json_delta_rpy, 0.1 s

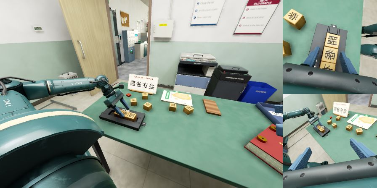R 399 -82 293, 14 87 -46, 97 -21 -11, 110. L 349 397 63, 20 -56 -80, -94 -34 0, 57. Base. Camera 97 58 442, 65 55 -53, 65 -76 0

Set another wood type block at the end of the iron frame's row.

{"left": {"position": {"x": 15.3, "y": 3.2, "z": 8.6}, "rotation": {"roll": 0.0, "pitch": 0.0, "yaw": 1.2}, "grip": 0.56}}
